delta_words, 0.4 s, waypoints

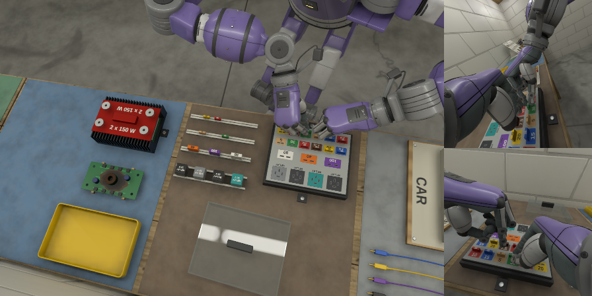R 142 769 353, 44 87 -20, -32 -5 -95, 0, tips 15 35 125, 17 50 125, 7 44 63, -10 42 56. L 176 743 344, -35 94 5, 93 34 12, 0, tips 21 -44 81, 17 -48 125, 6 -43 74, -10 -40 66. Base. Camera 827, -9 92 38, 100 9 0

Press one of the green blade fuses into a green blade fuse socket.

R left 3 down 2 near 3 tipaway 7 cw 1 tipright 3t502511496i501494497m500500501r500499501 L left 11 down 7 away 3t500500500i500499500m500500499r500500500 B500500500
